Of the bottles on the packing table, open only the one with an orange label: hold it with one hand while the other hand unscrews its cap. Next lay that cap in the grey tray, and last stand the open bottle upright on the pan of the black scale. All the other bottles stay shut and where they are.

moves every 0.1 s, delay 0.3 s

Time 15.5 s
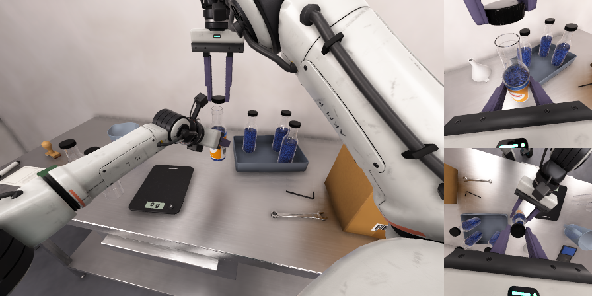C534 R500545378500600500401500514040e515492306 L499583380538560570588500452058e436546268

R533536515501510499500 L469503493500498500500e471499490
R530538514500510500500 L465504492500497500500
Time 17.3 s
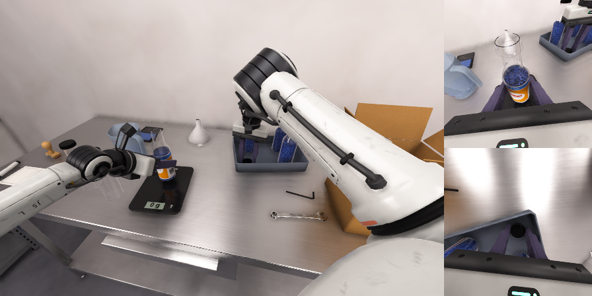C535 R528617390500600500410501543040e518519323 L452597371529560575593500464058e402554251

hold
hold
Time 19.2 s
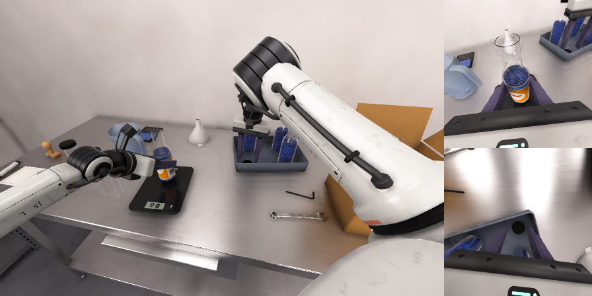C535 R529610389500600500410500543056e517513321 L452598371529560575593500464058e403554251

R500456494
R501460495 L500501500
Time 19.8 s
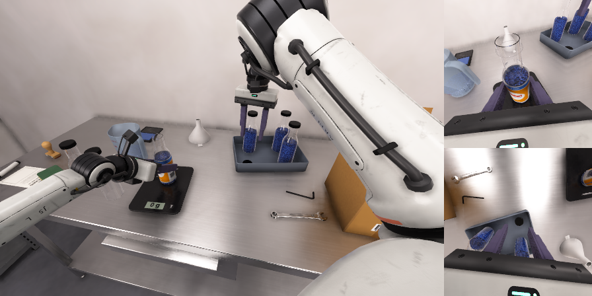C535 R529581386500600501410500543056e517498313 L452602371529560575593500464058e403556251

hold
hold
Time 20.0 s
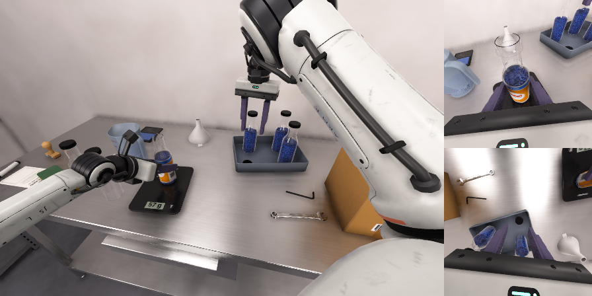C535 R529575385500600500410500543056e518496312 L452602371529560575593500464058e403556251

L500499500500500500538
hold
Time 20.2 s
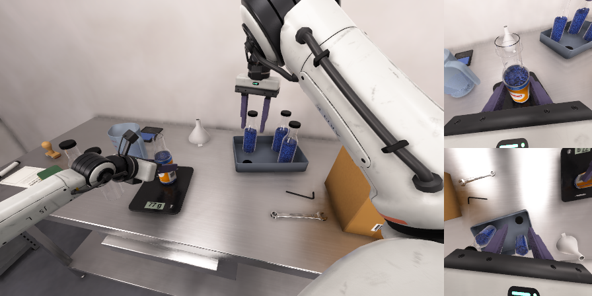C535 R529574385500600500410500543056e518496311 L452602371529560575593500464058e403556251

hold
hold
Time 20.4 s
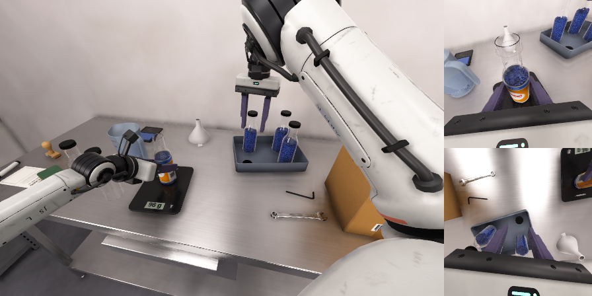C535 R529574385500600500410500543056e518496311 L452602371529560575593500464058e403556251

hold
hold
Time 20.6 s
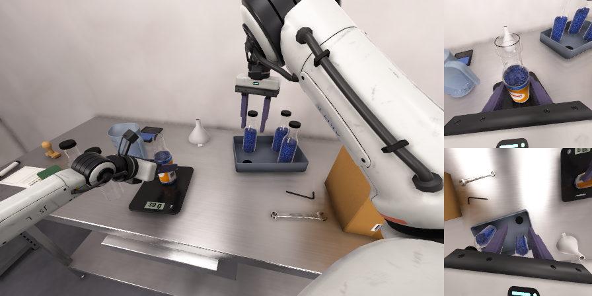C535 R529574385500600500410500543056e518496311 L452602371529560574593500464058e403556251

hold
hold
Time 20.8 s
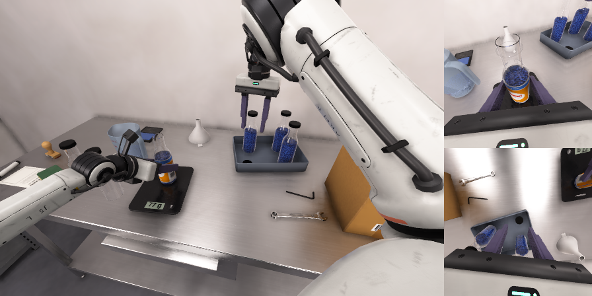C535 R529574385500600500410500543056e518496311 L452601371529560575593500464076e403556251

L500500499
L498497495
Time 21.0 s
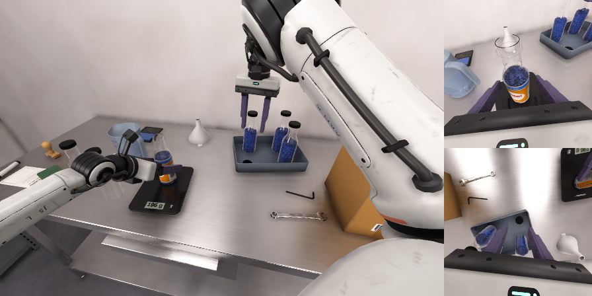C535 R529574385500600500410500543056e518496311 L452601371529560575593500464096e403556251

L496493490
L493486482
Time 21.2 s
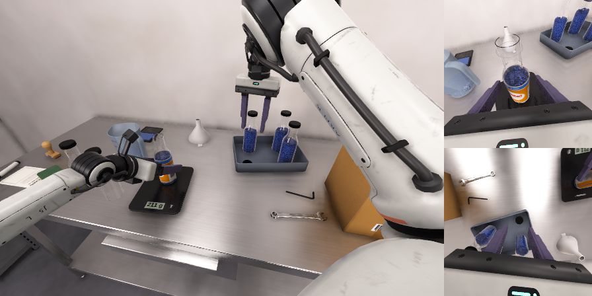C535 R529574385500600500410500543056e518496311 L452601371529560575593500464096e403556251

L491479475
L488473467
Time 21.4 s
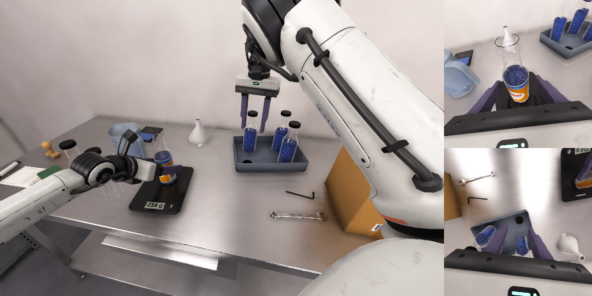C535 R529574385500600500410500543056e518496311 L451601370529560575593500464096e402556251

L487470462e472483471
L487471463e475481471
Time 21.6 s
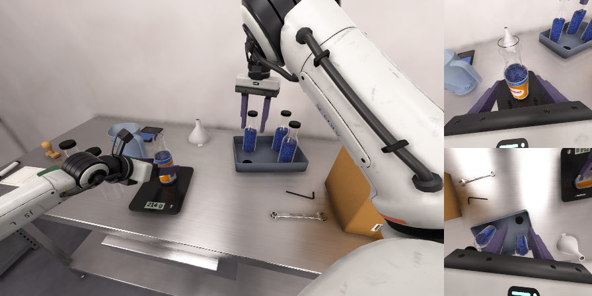C535 R529574385500600500410500543056e518496311 L450599367529560575593500464096e398554248

L488473467
R500500500 L491479474
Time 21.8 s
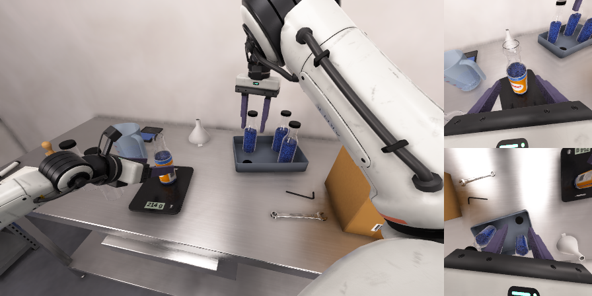C535 R529574385500600500410500543056e518496311 L447592359529560575593500464096e392552242

L494487482
L497494492
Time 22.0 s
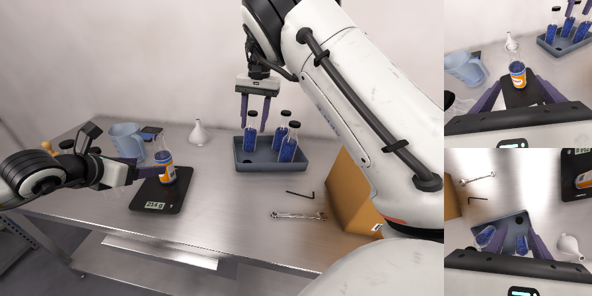C534 R529574385500600500410500543056e518496312 L444585351528560575593501464096e387548236

L499498498
hold
